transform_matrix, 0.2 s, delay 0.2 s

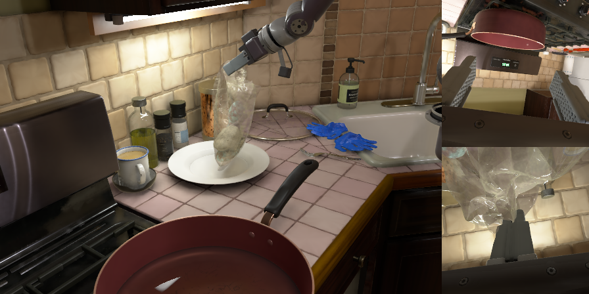R 108 -729 294, 17 -80 -58, 98 20 1, 1. L 398 -20 230, 44 -78 -44, 88 48 2, 94. Camera 943 -64 542, -70 -59 -40, -64 77 -3
right matrix: -0.107 0.980 0.168 0.108 0.566 0.199 -0.800 -0.729 -0.817 0.010 -0.576 0.294; gripper: 0.001
left matrix: -0.194 0.878 0.437 0.398 0.397 0.478 -0.784 -0.020 -0.897 0.022 -0.441 0.230; gripper: 0.094

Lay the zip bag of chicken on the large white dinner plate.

right matrix: -0.092 0.980 0.175 0.131 0.467 0.198 -0.862 -0.804 -0.880 0.003 -0.476 0.281; gripper: 0.000
left matrix: -0.194 0.878 0.437 0.399 0.396 0.478 -0.784 -0.020 -0.898 0.021 -0.440 0.230
